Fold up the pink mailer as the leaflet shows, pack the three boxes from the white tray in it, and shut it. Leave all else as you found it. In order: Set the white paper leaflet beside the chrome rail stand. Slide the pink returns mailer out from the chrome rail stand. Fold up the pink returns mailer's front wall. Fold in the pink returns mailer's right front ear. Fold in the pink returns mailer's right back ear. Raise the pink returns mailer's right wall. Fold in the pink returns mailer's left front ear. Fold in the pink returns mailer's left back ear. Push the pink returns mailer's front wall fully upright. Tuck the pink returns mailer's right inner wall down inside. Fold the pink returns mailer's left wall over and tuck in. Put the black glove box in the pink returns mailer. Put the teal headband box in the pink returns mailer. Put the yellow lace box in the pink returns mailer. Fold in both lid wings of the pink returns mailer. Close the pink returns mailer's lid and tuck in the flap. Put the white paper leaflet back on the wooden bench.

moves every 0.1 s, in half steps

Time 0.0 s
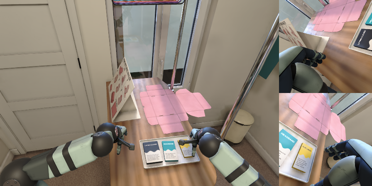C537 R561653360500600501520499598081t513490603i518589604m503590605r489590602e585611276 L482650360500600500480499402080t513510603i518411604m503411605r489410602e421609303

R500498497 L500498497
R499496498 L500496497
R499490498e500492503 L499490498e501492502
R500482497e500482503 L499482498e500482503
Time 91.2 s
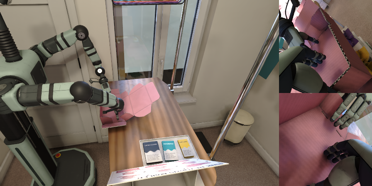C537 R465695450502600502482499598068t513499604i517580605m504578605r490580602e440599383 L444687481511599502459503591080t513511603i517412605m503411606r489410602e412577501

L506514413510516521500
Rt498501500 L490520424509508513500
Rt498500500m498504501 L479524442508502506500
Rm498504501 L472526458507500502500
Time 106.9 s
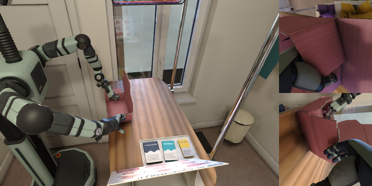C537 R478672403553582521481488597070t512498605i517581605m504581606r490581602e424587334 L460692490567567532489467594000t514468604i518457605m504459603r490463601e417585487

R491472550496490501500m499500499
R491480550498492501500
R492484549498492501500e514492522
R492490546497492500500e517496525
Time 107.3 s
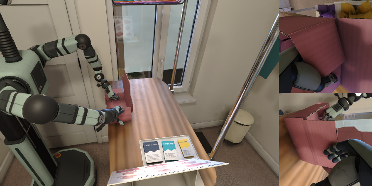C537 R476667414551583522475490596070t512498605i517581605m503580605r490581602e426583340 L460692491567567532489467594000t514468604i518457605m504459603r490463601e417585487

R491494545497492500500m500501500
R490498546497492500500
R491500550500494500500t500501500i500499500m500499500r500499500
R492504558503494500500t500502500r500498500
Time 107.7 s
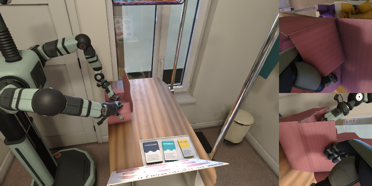C537 R474667425550583524469491595069t512498605i517580605m503579605r490581602e430581347 L460692490568567532489467594000t514468604i518457605m504459603r490463601e417585487

R491508560504494502500t501509501i500495501m500497500r500495500
R492512552t501519500i500490500m500494500
R494516539503500500500t501530498i500486500m500490500
R496518530t501529495i500486498m500489499
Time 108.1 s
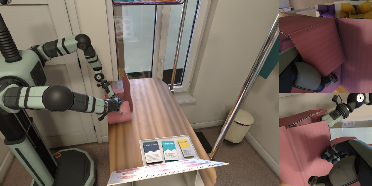C537 R472669436548583527468488594035t513520605i517564606m503572605r490576602e434584354 L460692491568567532489467594000t514468604i518457605m504459603r490463601e417585487

R497522521t499491499i500505499m500499500r500496500
R497522515i501512500
R498522513i501517501
R498522513t500491500i501514500
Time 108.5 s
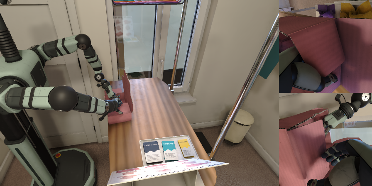C537 R471673439548583527468488594051t512508604i517572606m503572605r490573602e436587357 L460692490568567532489467594000t514468604i518457605m504459603r490463601e417585487

R498526510t500499500i501508499m500499500r500498500
R500536506496502498500t500498500i501507499m500501500r500501500
R501544504493504498500t500502500i500501500m500498500r500499500
R503542503493504498500i500494500r500498500
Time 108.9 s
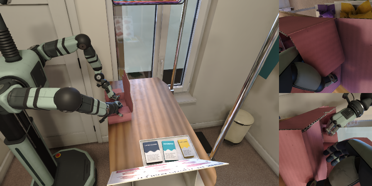C537 R471681440550583524469491595055t512507604i517578605m503572605r490572602e437591361 L460692491568567532489467594000t514468604i518457605m504459603r490463601e417585487

R503534500493504498500t501508500i500492501
R505526496493504498500t501518498i500487500m500496499r500496500e504516507
R503524495493504498500t502527495i500484500m500494499
R505520496494504500500t503530493i500482499m500493499
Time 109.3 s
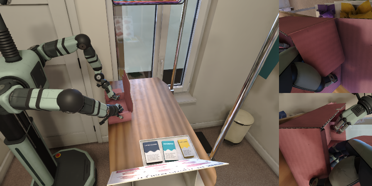C537 R472686439552584519472496596039t510515604i518568605m503566604r490568602e438594363 L460692490568567532489467594000t514468604i518457605m504459603r490463601e417585487

R502518499494502500500t505530491i500481497m500492499
R500516503497502500500t506528492i500484497m501491499r500495500
R498516507497502500500t506521495i499490498r500492500
R498514507t505512498i500498500m500498501
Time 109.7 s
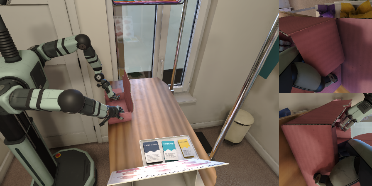C537 R473688437553584515475499597020t510524603i517555604m504557603r490563602e439595364 L460692490568567532489466594000t514468604i518457605m504460603r490463601e417585487

R498512507496500501500t505512497m500501501
R500512506496502501500t506516496i500499500m500500501
R498510504494502500500t506518495i500495499m500497499r500499500
R500508503494502500500t505519495i500494499m500495499r500495500
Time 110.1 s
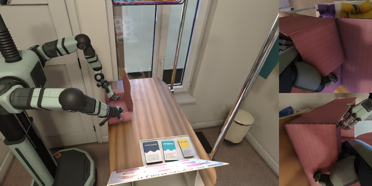C537 R473690437554584511476503597018t511526603i517555604m504556604r490560602e439595365 L460692490568566532489467594000t514468604i518457605m504460603r490463601e417585487

R501508502494502500500t505521493i500492498m500495499
R504504502496504498500t506524491i500491497m500495499r500496500
R508500501496504495500i499492497
R510496502496502495500t505522491i499491497m500495499r500496500
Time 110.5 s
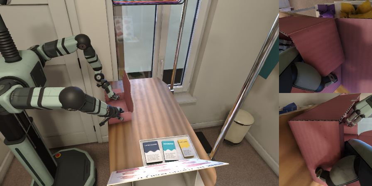C537 R475690435556583506479506598005t513533601i518550603m504552603r490555602e439594366 L460692490568566532489467594000t514468604i518457605m504460603r490463601e417585487

R511496504496502495500i499491497
R511496504499502496500i500489497m500494499r500496500
R511496504503498497500t504519491i500487496m500492498r500497500
R507498502507496499500t504520490m500492497r500495498
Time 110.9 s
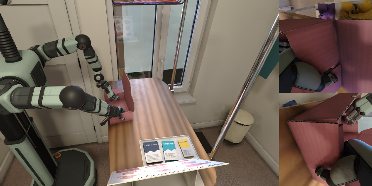C537 R477690436557582507479507597004t513534602i518550604m503551604r490552603e439593367 L460692490568565532488467593000t514468604i517458605m504460602r490463601e417585487

R507500502507496499500t503521490i499487495m500492497r500494498
R507502502504498499500i499487495m500491497
R504502502504498499500t504522490
R501502502
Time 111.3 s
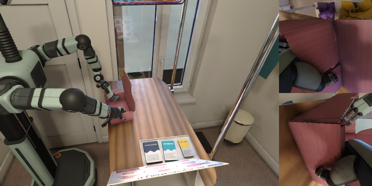C537 R477690436558581511476504597004t512533602i517549604m503550605r489551603e439595366 L460692490569565533487466593000t514468604i517458605m504460602r490463601e417585487

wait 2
R501500502m501491495
hold
R501498502
R501496502
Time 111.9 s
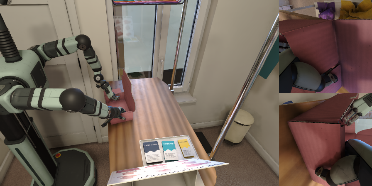C537 R477689436558581511476504597004t512534603i517550604m503550604r489551603e439595366 L460692490569565533487466593000t514468604i517458605m504460602r490463601e417585487

R501496502
R501496502
R501496502
hold
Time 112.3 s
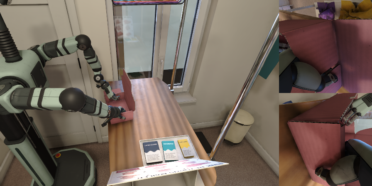C537 R477689436558581511476504597004t512534603i517550604m503550604r489551603e439594365 L460692490569565533487466593000t514468604i517458605m504460602r490463601e417585487

Rt503521490m501490495
hold
Rt503519491i500490496
R500504500t502516493i500491497m500491495
R500508500t502514495i500493498m500492496
R500512500t502512495r501496498
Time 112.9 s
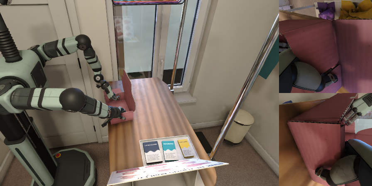C537 R477689436558581511476504597004t512533603i517550604m504550604r489551603e439595366 L460692490569565533487467593000t514468604i517458605m504460602r490463601e417585487

R501512502t502512496i500494498
R500514500t502511496i500495498m500493496
R500518500r500498499
R502522499i500497499m500494497r500499500
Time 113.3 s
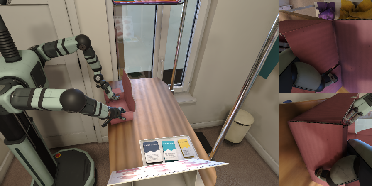C537 R478690437558580512476503597005t512532603i518548603m504549603r490550602e439596366 L460692490569564533487466593000t514468604i517458605m504460602r490463601e417585487

R500524497i500498500m500495498
R500526497
R500526497
R499524498t504511496
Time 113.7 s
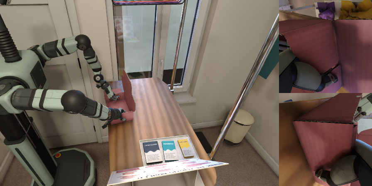C537 R478692437558580512476503597005t510532603i518549604m504549602r490550602e439598367 L460692490569564533487466593000t514468604i517458605m504460602r490463601e417585487

R497524497
R499528496
R499532496t504514495i500496498m500499501r500498499
R499534496
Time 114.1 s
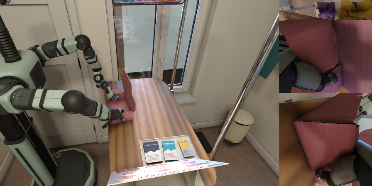C537 R478693437558581511477503597005t510531603i518548604m504548603r490550602e439599367 L460692490569564533487466593000t514468604i517458605m504460602r490463601e417586487

R499538496
R499542496
R498546494
R499548493
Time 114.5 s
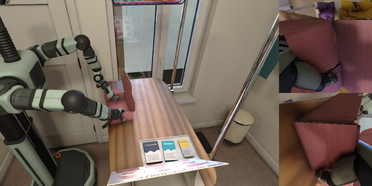C537 R478694437558581511478503597005t509530603i518547603m504549604r490549601e440599368 L460692490569564533487466593000t514468604i517458605m504460602r490463601e417586487

R504504502500500500500 L504504502500500500500
hold
R504506505i499496499m500497499
hold
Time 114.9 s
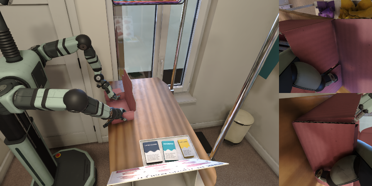C537 R479693437557582510478503598005t510531603i518548603m504549604r490550602e440598368 L461692490569564533486466593000t515468604i517457606m504460603r490463601e417585487

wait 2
R496504498t504518493i500494497m500496498 L497508497
Rt505526488i500489495m500494497r500497499 L497510497
Rt505526487m500493497
R496502498t505527487i499489495r500496499 L497512497
L497514497
R496500498i499488495 L497514497
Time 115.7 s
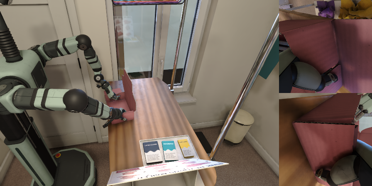C537 R479693437557582510478503598004t509532603i516548603m503549604r489550602e440598368 L461692490570564533486466593000t515468604i517457606m504460602r490463601e417585487

Rr501495498 L497516497
R499498498 L499518498
hold
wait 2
R500502500
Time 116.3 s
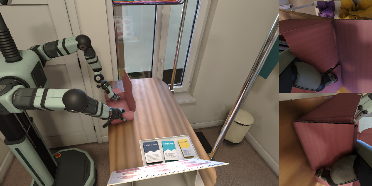C537 R479693437557582510478504598004t510532603i517548604m503549604r490550602e439598368 L461692490570564533486466593000t515468604i517457605m504460602r490463601e417586487

R499506498
R499508498
R497514497
R497518497
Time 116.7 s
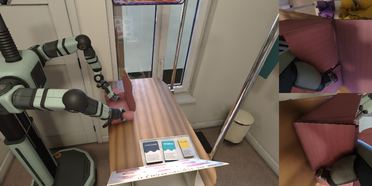C537 R478693437557581510479503598004t509532604i517547603m503549604r490550602e440598368 L461692490570564533486466593000t515468604i517457605m504460602r490463601e417586487

R496520495
R496524495
R495528494
R495532494t507527486r500497499
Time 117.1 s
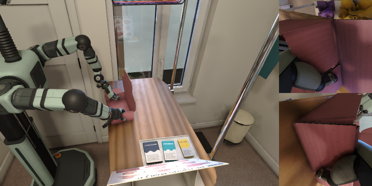C537 R478694437557581510479503598004t509531604i517547603m503549604r490549602e440598368 L461692490570563533486466593000t515468604i517457605m504460602r490463601e417586487

R495536491
R495540491
R494544490
R494546490
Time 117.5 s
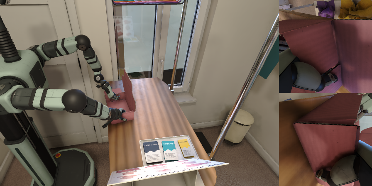C537 R478694437557581510479503598004t508531603i516547603m503548604r489549602e440599369 L461692490570563533486466593000t515468604i517457606m504460603r490463601e417586487

hold
R502502499500498500500 L504502502500500500500
hold
hold
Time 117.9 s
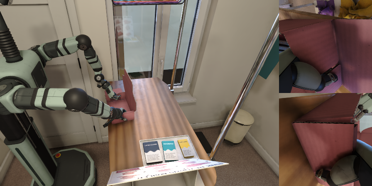C537 R479693438556582509479503598004t509531603i516547603m503549604r490549602e440598369 L462692491570563534486466593000t515468604i517457606m504460603r490463601e417585487

hold
hold
hold
hold
R493504495500498497500 Lt500484494i499510496m500502499
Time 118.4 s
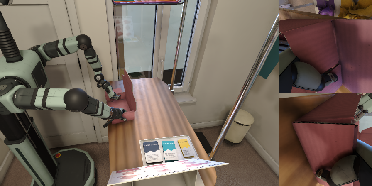C537 R479693438557582510479503598004t509532603i517547603m503549604r490550602e440598369 L461692491570563534486466593000t515468604i517457606m504460603r490463601e417585487

Lt500501500i500501500m500501500
R493504495502498499500 L497506497i500499500m500499500r500499500
hold
Lt500499500i500499500m500498500r500498500
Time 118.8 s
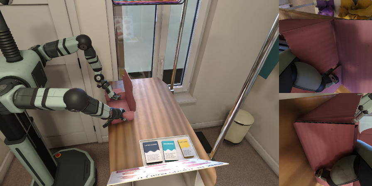C537 R479693437557582510479503598004t510531603i517547603m503549604r490549602e439597368 L461692491570563534486466593001t515471605i517457606m504459603r490462601e417585487

Rt505527486 Lt500499499i500495501m500498500r500498500
Lt500502499i500492500m500495501r500494500
Lt499506499i500486498m500490501r499486501
Lt498508499i500486498m499489502r500488501
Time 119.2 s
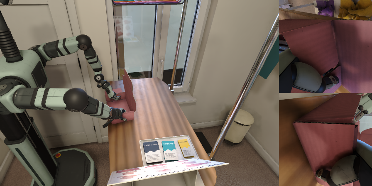C537 R479693437557582509479504598004t509532603i517547603m503549604r490549602e439597368 L461692491570563534486466593005t515472604i517454606m504456603r490458601e417585487

Lt498508499i500492499
Lt498504500i500498501m499495501r500494501
Lt499500501
hold
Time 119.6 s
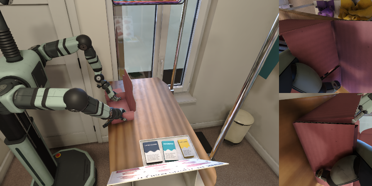C537 R479693437557582509479504598004t509532603i517547603m503549604r490549602e439597368 L461693491570564533486466593023t513480604i517444605m503445605r490446602e417585487

Lt500498500
Lt500498500
Lt500498500
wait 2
L492484497t500504500i500496500m500496500r500495500
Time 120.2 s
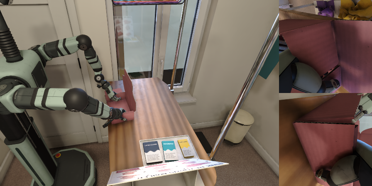C537 R479693437557582509479503598004t509532603i517547603m503549604r490549602e439597368 L461692491569564533486466593020t513477605i517444605m503445605r490445602e417585487

L482456494t500509500i500493500m500492500r500492500
L475432492t500513500i500490500m500489500r500491500
Rt504526487 L471422491t500509500i500491500m500491500r500491500
L474432491492496507500t500499500i501500500m500500501r500499500
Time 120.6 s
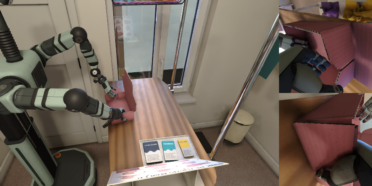C537 R479693437557582510478503598004t509532603i517547603m503549604r490550602e439597368 L456678489569564533486467593042t512489605i517434605m503434605r490434602e413574485

L482454492480486517500t500499500i500499500m500499500r500499500
L489472491473480526500t500503500i500497500m500497500r500497500
R499504498 L494480487470478529500t500508500i500492500m500492500r500492500
L498482483471478528500t500509500i500491500m500492500r500491500
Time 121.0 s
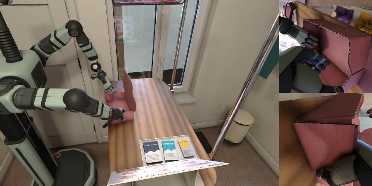C537 R478693437557582510478503598004t509532603i517547603m503549604r490550602e439597368 L454673487554579529478480596045t512490605i517432605m503431605r490431602e408565485

L500484479471478528500t500506500i500494500
L505488475468478527500
L508492472468478527500
L522510465475484535500
